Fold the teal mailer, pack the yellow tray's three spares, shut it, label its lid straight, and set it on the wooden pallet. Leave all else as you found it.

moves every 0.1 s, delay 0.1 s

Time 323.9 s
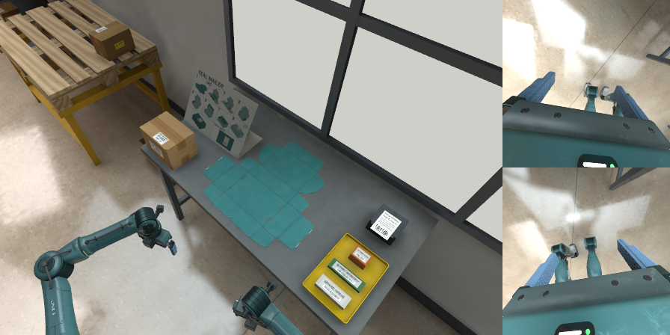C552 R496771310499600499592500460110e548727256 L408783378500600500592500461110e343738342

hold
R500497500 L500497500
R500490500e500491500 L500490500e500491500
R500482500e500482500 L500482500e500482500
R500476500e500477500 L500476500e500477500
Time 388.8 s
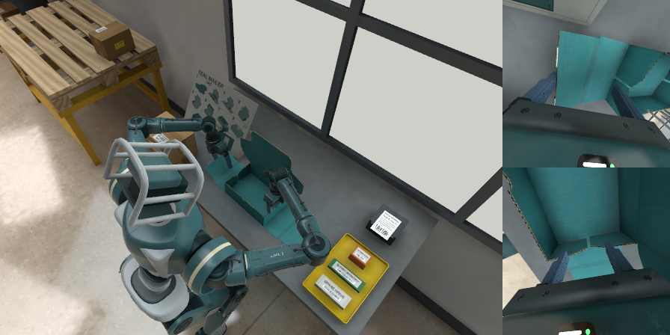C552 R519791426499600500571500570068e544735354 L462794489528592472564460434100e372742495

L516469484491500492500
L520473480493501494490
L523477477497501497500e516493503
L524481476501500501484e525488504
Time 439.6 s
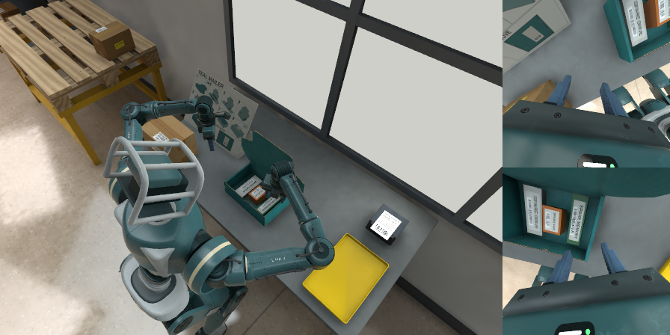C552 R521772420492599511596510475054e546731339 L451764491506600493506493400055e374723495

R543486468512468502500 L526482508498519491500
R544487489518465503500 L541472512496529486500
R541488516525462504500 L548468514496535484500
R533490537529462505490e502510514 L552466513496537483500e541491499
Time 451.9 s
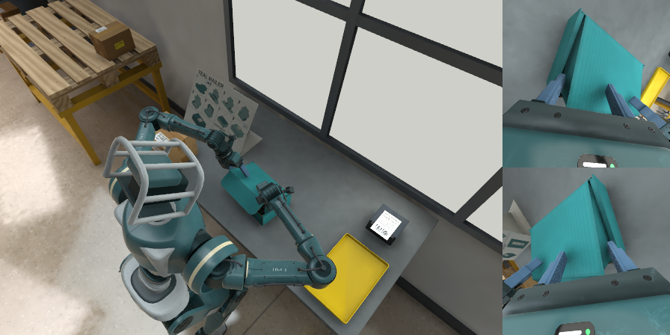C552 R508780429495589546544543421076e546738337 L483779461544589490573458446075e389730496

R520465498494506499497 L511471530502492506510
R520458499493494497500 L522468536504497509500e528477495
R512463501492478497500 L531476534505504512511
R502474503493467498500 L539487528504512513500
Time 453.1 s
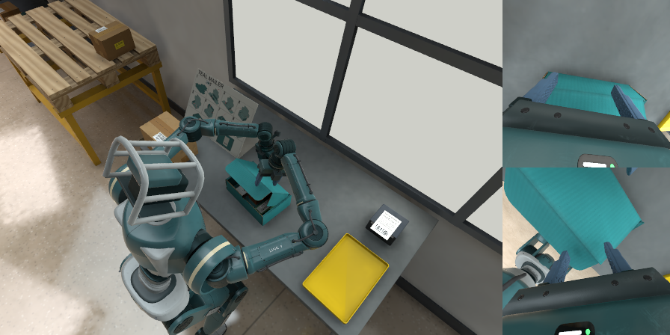C552 R505758432473596491588529538065e540724366 L515791475512599493565487426100e433732481

R475518511501468492500e486492528 L498514498
R474527509505481489500e492502517
R481527503510492487500
R488520498511499489497
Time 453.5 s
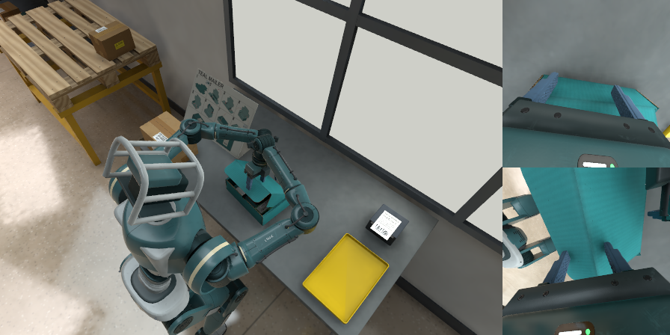C552 R496767435491599491574512566065e536723374 L515795474513599493565486426100e432734481

R493513497
R495507498501500499500
hold
R499501500
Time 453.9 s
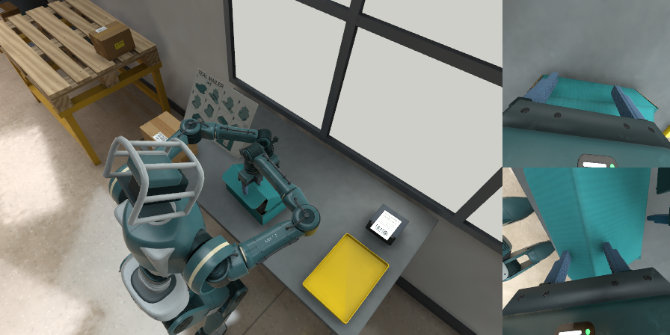C552 R494770434497600497575505566062e537723373 L515795474513599493565486426100e432734481

hold
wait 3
R502506502508501491496
R503511503516503481489
R504510503520502477500
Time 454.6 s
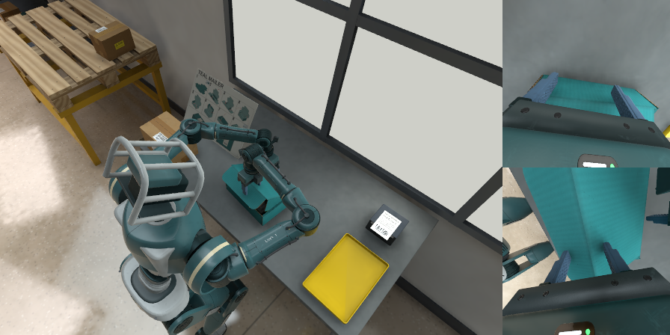C552 R494772435505600504575493565057e537722372 L515795474513599493565486426100e432734482

R505507504520501477490
R506504505519500478500
R506504505518500478492e493491510
R506503505517500479500e490492514
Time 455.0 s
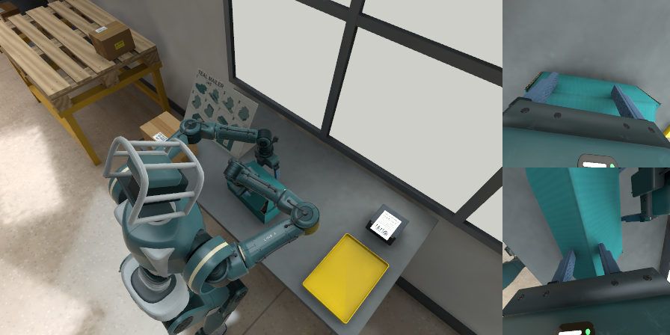C552 R496775436538587532567451556041e535718374 L515795474513599493565486426100e432734481

R505502504515500481496
R504502503512500486500
R502503502509500490500
R500508500507501492500
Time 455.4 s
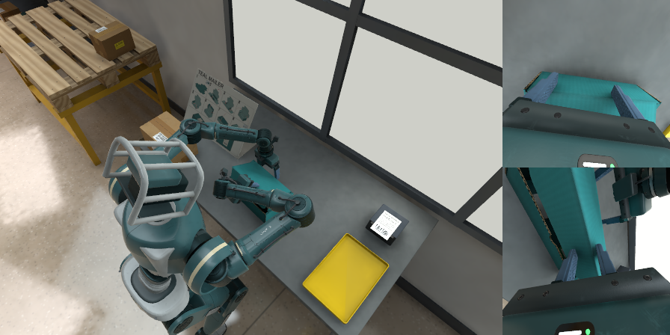C552 R497775437556567548551426543035e531718380 L515795474513599493566486426100e432734481

R497514498505501493506
R495518496501501498500
R495517495497500502500
R497511497497500503500
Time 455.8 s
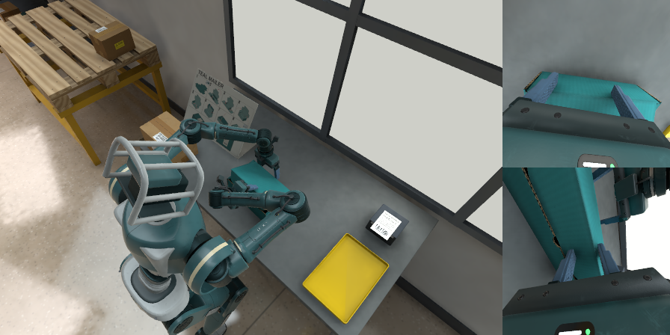C552 R495780436561561551547421539042e529722384 L515795474513599493566486426100e432734481

hold
hold
hold
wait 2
R498502497489500513510
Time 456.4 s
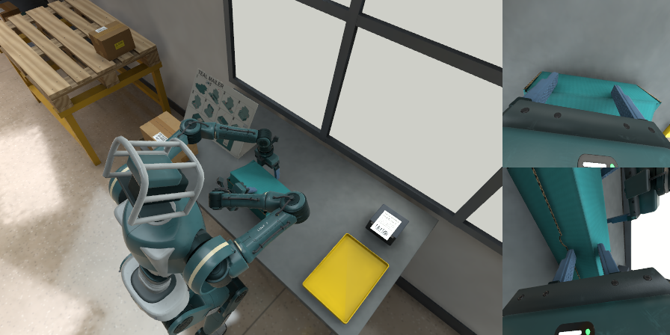C552 R495782435559563550548422540042e529722384 L515795474513599493566486426100e432734482

R494504494478500525520
R492504492475500530500
R491505493476500529508
R492509494481500524500e508511488
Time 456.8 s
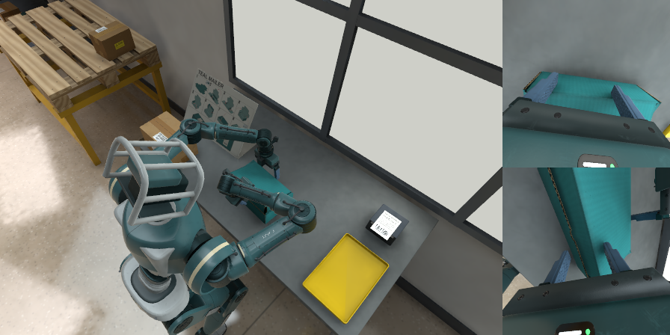C552 R492784432529593524571463560064e536725374 L515795474513599493565486426100e432734482

R494513495486500517500e504512495
R496516497491500510500e502510498
R498516498495500506500e502510498
R499511499
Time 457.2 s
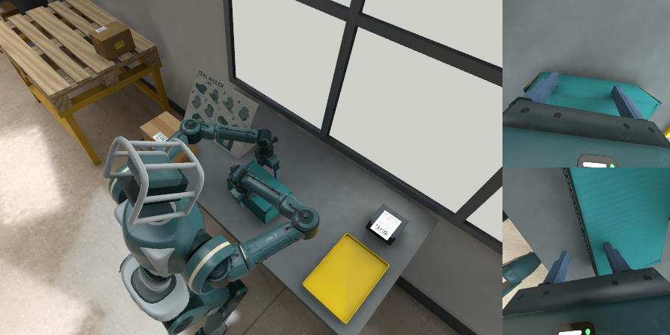C552 R490790431512599510576485564064e537729373 L514795474513599493565486426100e432734481

R500507500499500501500
hold
R500502500
hold
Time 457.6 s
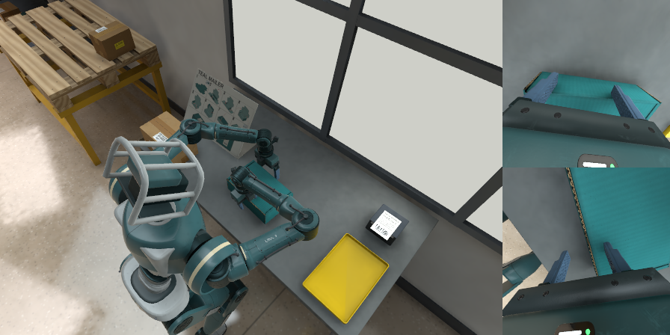C552 R490791431511599509576486564064e537730373 L515795474513599493565486426100e432734482

hold
R502481499501500500500 L502479502500501500497
R508463497502499499497 L501458504
R524462491505498497500 L488450507499502500500
R540475484509497494496 L473457509498502501460
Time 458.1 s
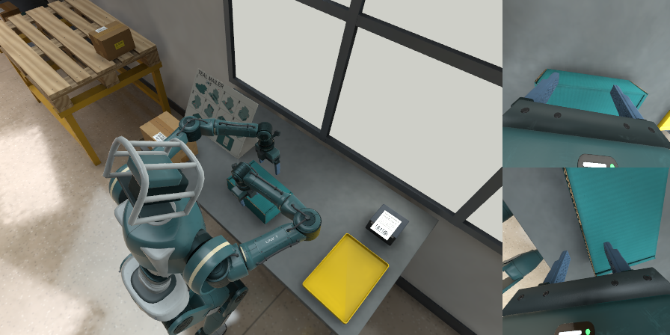C552 R494780429513598513575482564061e539725367 L513781476513599493564486425097e431728482

R551487481511496493500 L462467511497501501460e465483519
R555496479512496492497 L457477510497501501460e461486519
R556501478512496492500 L458484509497500502460e462493516
R556501479512496492500 L465488507497500502465e468498512
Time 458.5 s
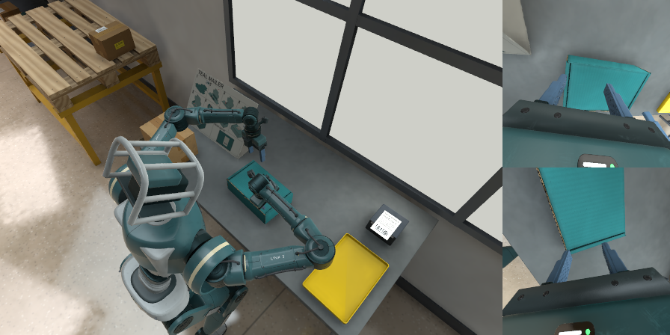C552 R517777421521593531568463564057e545727340 L496769480512599489563484424061e415722490

R556500479512496492500 L479493504e480500507
R556500478512496492496 Le493499502
R556500478513496492500 L499501500
R556500478513496491497
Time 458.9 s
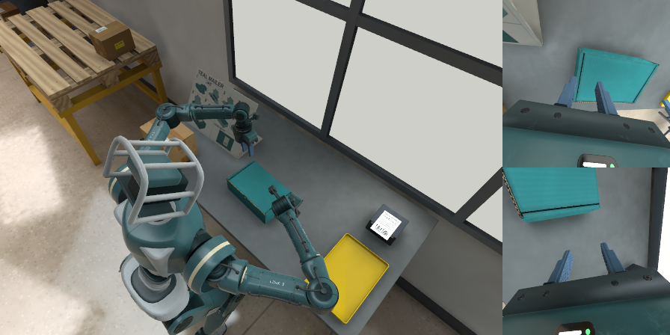C552 R541777412529583549559445559053e541732311 L491768481511599487563483425035e410722492

R555499478512496491500
R555499478512496492500
R556499478513495492500
R555499477513495492496
